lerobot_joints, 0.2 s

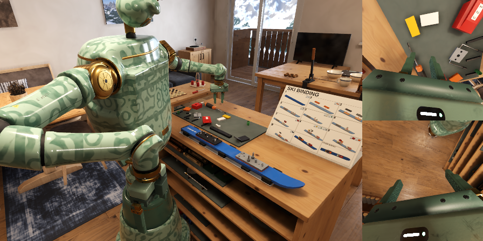R joints 11 88 -29 134 100 -90 73, 282 -371 175, 1 0 -100, -1 100 0, 110. L joints -40 63 37 87 101 -96 128, 232 642 106, 0 -1 -100, -89 -45 0, 38. Torso joints 439. Base. Camera 529 -735 653, -35 83 -44, 93 37 -4
{"right_j1.pos": 10.6, "right_j2.pos": 88.5, "right_j3.pos": -28.6, "right_j4.pos": 134.1, "right_j5.pos": 100.0, "right_j6.pos": -90.2, "right_j7.pos": 72.8, "right_grip.pos": 100, "left_j1.pos": -40.1, "left_j2.pos": 63.5, "left_j3.pos": 36.9, "left_j4.pos": 87.3, "left_j5.pos": 100.9, "left_j6.pos": -95.9, "left_j7.pos": 127.5, "left_grip.pos": 34, "t1.pos": 438.5, "forward.pos": 0.0, "left.pos": 0.0, "turn_left.pos": 0.0}

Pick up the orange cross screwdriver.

{"right_j1.pos": 10.7, "right_j2.pos": 88.4, "right_j3.pos": -28.6, "right_j4.pos": 134.1, "right_j5.pos": 100.0, "right_j6.pos": -90.4, "right_j7.pos": 72.9, "right_grip.pos": 100, "left_j1.pos": -40.8, "left_j2.pos": 63.5, "left_j3.pos": 39.6, "left_j4.pos": 77.9, "left_j5.pos": 101.8, "left_j6.pos": -95.2, "left_j7.pos": 134.9, "left_grip.pos": 34, "t1.pos": 438.5, "forward.pos": 0.1, "left.pos": -0.1, "turn_left.pos": 0.0}
